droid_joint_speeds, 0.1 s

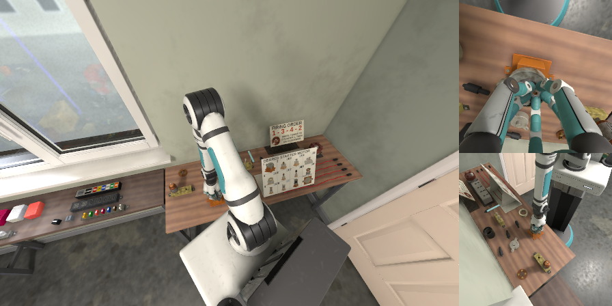R joints 11 45 132 2 3 -36, 392 -64 102, 0 0 -100, 92 39 0, 15, tips 0 -15 146, 14 -5 147, 10 12 147, -9 13 147, -15 -5 146. Torso joints 866. Base. Camera 1 136 1008, 49 -42 -76, -65 -76 0

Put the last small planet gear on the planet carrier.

[0.00, -0.01, 0.00, -0.01, 0.01, 0.01, 0.91, 0.000, -0.020, 0.010, 0.040, -0.013, 0.021, 0.017, 0.030, 0.016, -0.023, 0.027, 0.020, -0.040, -0.010, 0.020, 0.000, 0.000, 0.000, 0.00]
